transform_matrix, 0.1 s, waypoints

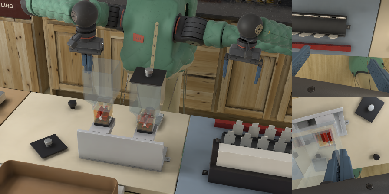R 841 39 358, -1 1 -100, 17 -99 -1, 3. L 572 550 313, 0 0 -100, 0 -100 0, 110. Camera 1925 663 1012, -80 -29 -53, -36 93 4
right matrix: 0.986 0.165 -0.007 0.841 0.165 -0.986 0.005 0.039 -0.006 -0.007 -1.000 0.358; gripper: 0.003
left matrix: 1.000 0.001 -0.001 0.572 0.001 -1.000 -0.001 0.550 -0.001 0.001 -1.000 0.313; gripper: 0.110

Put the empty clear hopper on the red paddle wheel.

right matrix: 0.988 0.157 -0.009 0.841 0.157 -0.987 0.009 0.039 -0.008 -0.010 -1.000 0.350; gripper: 0.000
left matrix: 1.000 0.001 -0.001 0.573 0.001 -1.000 0.000 0.551 -0.001 0.000 -1.000 0.313
